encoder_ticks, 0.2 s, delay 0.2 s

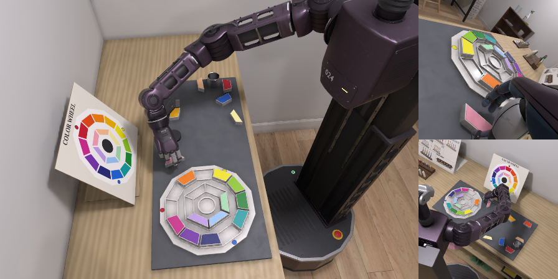R joints 63 32 -79 51 114 -66 -86, 549 -152 45, 0 1 -100, -2 100 1, 35, tips 13 16 104, 20 63 105, 5 63 105, -9 34 56, -18 33 50. Torso joints 734. Base. Camera 661 407 893, -23 -54 -81, -91 41 -2
2770,2415,1145,2632,3343,1301,1064,35,13,16,104,20,63,105,5,63,105,-9,34,56,-18,33,50,734,0,0,2048

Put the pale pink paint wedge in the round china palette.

2754,2386,1152,2572,3344,1300,1027,35,13,16,104,20,64,106,5,63,105,-9,34,55,-18,33,50,734,0,0,2048
